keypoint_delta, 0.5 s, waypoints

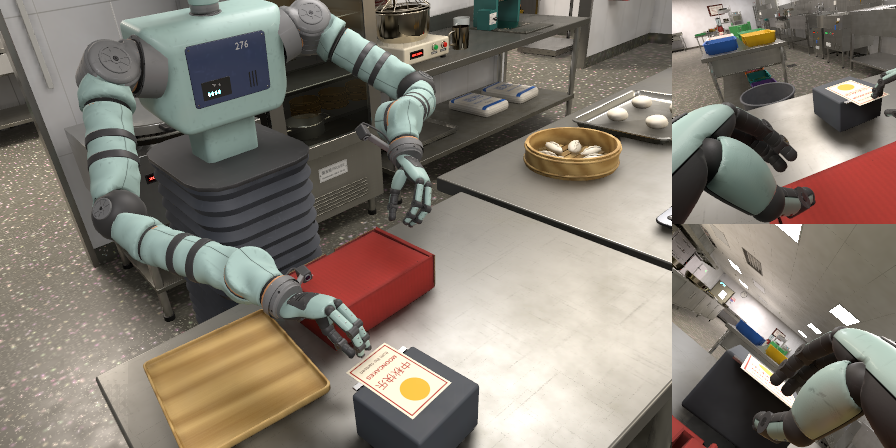R -26 513 555, 56 72 -40, 50 -68 -53, 26, tips 12 20 104, 18 58 106, 3 59 106. L 67 451 804, -40 78 -47, -63 14 76, 26, tips 12 -20 104, 18 -59 105, 3 -58 105. Base. Camera 591, -5 49 87, 99 10 0

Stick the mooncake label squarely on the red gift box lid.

R520501478508487490490512509t500507500i500488500m500490499 L500500500t500501500i500500500m500500500
